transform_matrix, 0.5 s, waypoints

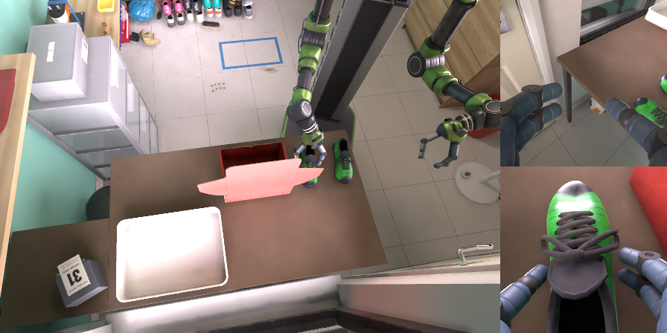R 562 -123 36, 60 11 -79, 18 -98 0, 70, tips 0 -44 146, 12 43 147, -12 43 147. L 549 268 248, 78 -31 -55, -37 -93 0, 43, tips 0 31 145, 12 -29 147, -12 -29 147. Base. Camera 1102 -293 1171, -37 -5 -93, -23 97 3
right matrix: 0.777 0.181 0.603 0.562 0.143 -0.984 0.110 -0.123 0.613 0.001 -0.790 0.036; gripper: 0.070; thumb: 0.000 -0.044 0.146; index: 0.012 0.043 0.147; middle: -0.012 0.043 0.147
left matrix: 0.509 -0.367 0.778 0.549 -0.203 -0.930 -0.307 0.268 0.837 -0.002 -0.548 0.248; gripper: 0.043; thumb: 0.000 0.031 0.145; index: 0.012 -0.029 0.147; middle: -0.012 -0.029 0.147
base: 0.000 0.000 0.000

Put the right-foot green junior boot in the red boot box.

right matrix: 0.777 0.180 0.604 0.562 0.143 -0.984 0.109 -0.122 0.614 0.001 -0.790 0.035; gripper: 0.061; thumb: 0.000 -0.039 0.146; index: 0.012 0.038 0.147; middle: -0.012 0.038 0.147
left matrix: 0.509 -0.368 0.779 0.549 -0.203 -0.930 -0.307 0.268 0.837 -0.002 -0.547 0.248; index: 0.012 -0.030 0.147; middle: -0.012 -0.030 0.147
